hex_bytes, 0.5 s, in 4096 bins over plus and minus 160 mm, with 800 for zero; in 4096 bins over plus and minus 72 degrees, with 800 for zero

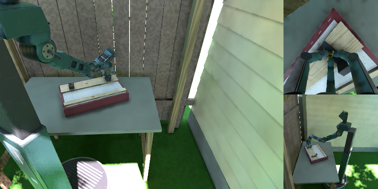R -260 713 1208, 0 100 -1, 64 0 -77, 13, tips 0 -16 151, 12 7 151, -13 7 151. Base. Camera 819, 3 59 81, 100 -5 0

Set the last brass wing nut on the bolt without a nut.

7F57F880A80C804BC7FFF8007F38038218238157F180E80D800800800
